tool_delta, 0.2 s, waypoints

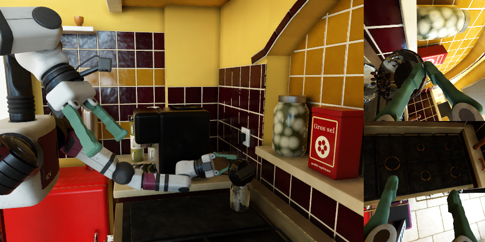R -138 112 482, 61 79 -10, -17 0 -99, 100. L 201 307 975, 92 -28 -27, -21 -94 26, 1. Camera 1409, 0 16 99, 100 0 0

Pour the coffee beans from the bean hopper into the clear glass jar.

R500500500 L502500496495503497499
